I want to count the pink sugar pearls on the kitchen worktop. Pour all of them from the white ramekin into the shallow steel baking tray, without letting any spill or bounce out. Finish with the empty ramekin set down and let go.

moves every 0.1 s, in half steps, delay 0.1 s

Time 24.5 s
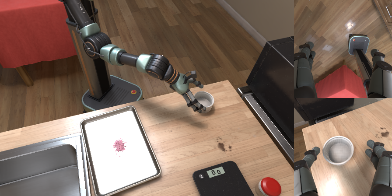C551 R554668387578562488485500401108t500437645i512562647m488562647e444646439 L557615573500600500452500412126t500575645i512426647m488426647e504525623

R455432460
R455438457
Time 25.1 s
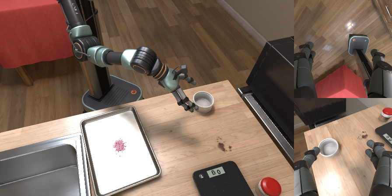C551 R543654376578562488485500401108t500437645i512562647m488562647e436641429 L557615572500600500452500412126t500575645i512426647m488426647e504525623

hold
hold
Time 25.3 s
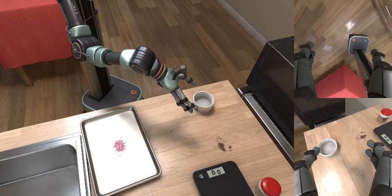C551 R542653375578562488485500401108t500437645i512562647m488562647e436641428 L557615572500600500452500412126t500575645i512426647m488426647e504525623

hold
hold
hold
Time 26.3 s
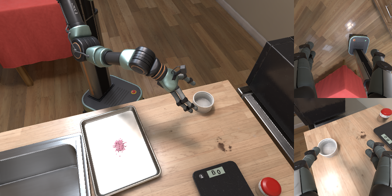C551 R542653375578562488485500401108t500437645i512562647m488562647e436641428 L557615572500600500452500412126t500575645i512426647m488426647e504525623

hold
hold
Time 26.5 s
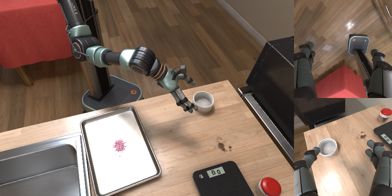C551 R542653375578562488485500401108t500437645i512562647m488562647e436641428 L557615572500600500452500412126t500575645i512426647m488426647e504525623

hold
hold
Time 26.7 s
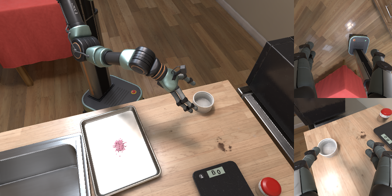C551 R542653375578562488485500401108t500437645i512562647m488562647e436641428 L557615572500600500452500412126t500575645i512426647m488426647e504525623

done
